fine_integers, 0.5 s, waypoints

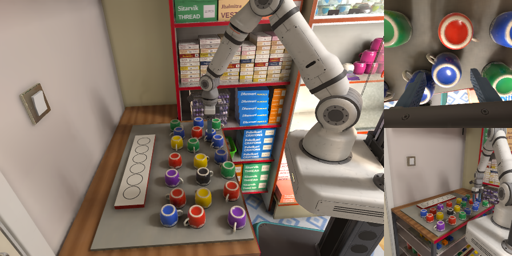R 493 -196 883, 0 0 -100, 15 -99 0, 68. Base. Camera 366 706 1441, 20 -83 -53, -98 -21 -4
49339,-19642,88291,31308,2409,-19,6765,0,0,0

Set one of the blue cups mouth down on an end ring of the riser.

48865,-19334,85091,31431,-925,-6,4365,-14,0,1
